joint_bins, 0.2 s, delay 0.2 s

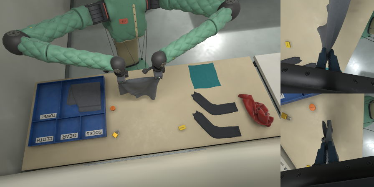R joints 125 49 -119 125 -73 76 -11, 621 -196 349, 0 0 -100, -98 21 0, 7. L joints 110 33 -102 114 104 -82 -24, 668 24 349, 0 -1 -100, -98 20 0, 8. Torso joints 718. Base. Camera 1088 -214 1237, -36 10 -93, 33 94 -2

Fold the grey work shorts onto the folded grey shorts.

129 128 128 129 128 128 129 9 129 128 128 129 128 127 129 14 128 118 125 115
